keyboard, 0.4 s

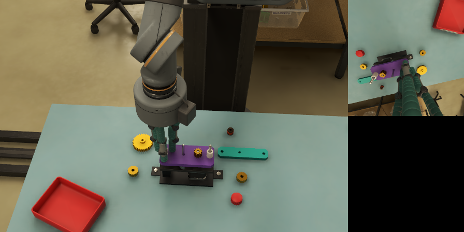R -38 767 560, 1 100 1, -90 1 -43, 21. Base. Camera 857, -2 76 65, 100 2 0

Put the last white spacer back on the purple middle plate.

> r7 z2
